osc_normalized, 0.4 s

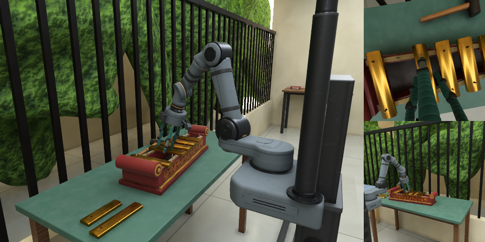R 572 -78 117, 33 1 -94, 52 -84 17, 60. Base. Camera -95 873 526, 50 -83 -24, -86 -51 -1

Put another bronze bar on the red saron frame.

[0.003, -0.001, 0.060, -0.001, -0.004, 0.000, -0.02, 0.000, 0.000, 0.000]
